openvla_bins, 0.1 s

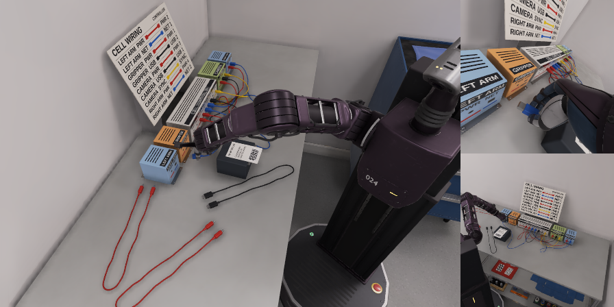R -113 3 1018, -18 67 72, 0 -74 68, 10, tips 11 27 104, 19 49 105, 5 50 105, -9 36 47, -18 36 43. Base. Camera 831, 0 -68 -73

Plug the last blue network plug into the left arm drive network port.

124 136 128 128 137 138 0 128 128 128 128 128 128 128 128 128 128 128 128 128 128 128 128 128 128
